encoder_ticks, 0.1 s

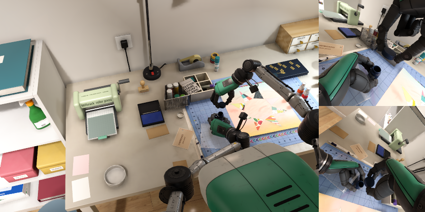R joints 106 31 -86 50 121 -77 -66, 666 -164 126, 0 -1 -100, 14 99 -1, 24, tips 11 25 124, 24 64 125, 6 64 125, -10 43 56, -22 42 51. L joints 78 -14 -88 56 -4 -82 163, 663 -164 32, 75 -40 -52, -48 -88 -2, 22, tips 14 -29 124, 24 -65 125, 6 -66 125, -10 -43 56, -22 -41 51. Torso joints 145. Camera -58 219 1052, 65 -9 -76, -22 -97 -7
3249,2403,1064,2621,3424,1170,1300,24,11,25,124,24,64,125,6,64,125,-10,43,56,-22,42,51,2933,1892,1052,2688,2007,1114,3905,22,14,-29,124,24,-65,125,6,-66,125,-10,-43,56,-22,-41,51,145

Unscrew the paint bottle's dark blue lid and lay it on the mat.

3249,2402,1064,2617,3425,1169,1298,9,13,39,121,23,55,123,6,58,123,-10,44,55,-21,42,51,2932,1891,1050,2683,2006,1117,3906,7,16,-63,109,21,-46,118,6,-50,119,-10,-43,56,-21,-41,52,144
